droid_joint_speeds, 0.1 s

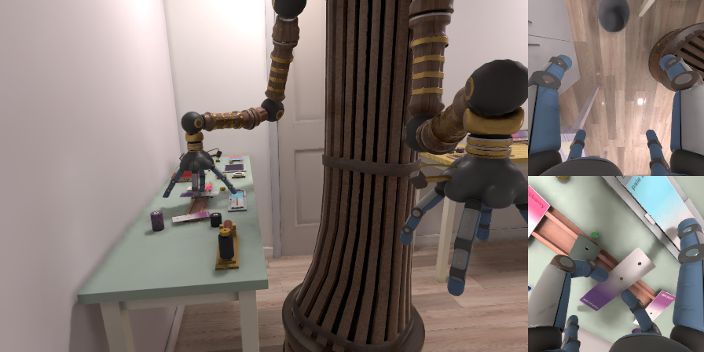R joints -53 -29 60 109 25 -93 -46, 403 -452 45, -1 0 -100, 73 69 0, 39, tips 0 -31 162, 133 0 168, 0 27 163, -133 0 168. L joints 24 4 6 110 0 -114 61, 492 465 147, 0 0 -100, 0 -100 0, 195, tips 0 110 179, 110 0 179, 0 -110 179, -110 0 179. Torso joints 568. Base. Camera 1095 537 445, -70 -65 -27, -67 74 -4

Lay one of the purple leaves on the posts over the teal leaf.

[0.47, 0.08, -0.34, 0.25, -0.15, -0.14, 0.79, 0.82, 0.000, 0.000, 0.000, 0.000, 0.000, 0.000, 0.000, 0.000, 0.000, -0.010, 0.000, -0.009, 0.00, 0.00, 0.00, 0.00, 0.00, 0.00, 0.00, 0.00, 0.000, 0.000, 0.000, 0.000, 0.000, 0.000, 0.000, 0.000, 0.000, 0.000, 0.000, 0.000, 0.000, 0.000, 0.000, 0.00]
